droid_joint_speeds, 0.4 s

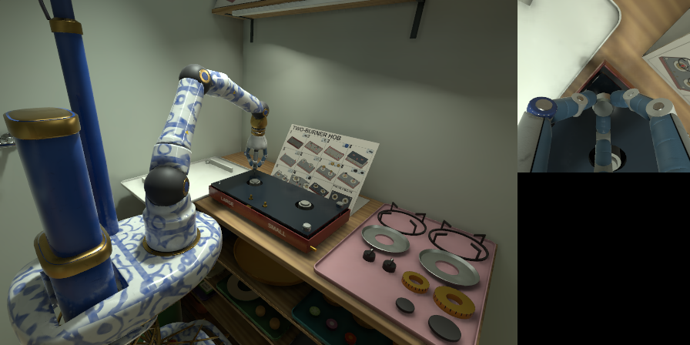R joints -40 37 -36 88 31 60 73, 563 165 104, 6 11 -99, 21 -97 -10, 20, tips 0 -18 145, 15 9 146, -16 9 146. Torso joints 478. Base. Camera -230 -605 527, 67 63 -38, 70 -72 4

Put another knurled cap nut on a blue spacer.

[0.00, 0.02, 0.01, 0.00, 0.01, -0.03, 0.00, 0.96, 0.000, 0.000, 0.000, 0.000, 0.000, 0.000, 0.000, 0.000, 0.000, 0.000, 0.000, 0.000, 0.000]
